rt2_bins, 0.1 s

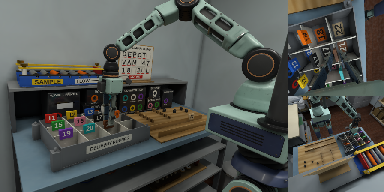R 458 324 882, 0 0 -100, -100 -7 0, 27. Base. Camera -208 680 1171, 76 -61 -23, -61 -79 9

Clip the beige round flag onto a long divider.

0 128 120 137 128 128 128 205 128 128 128
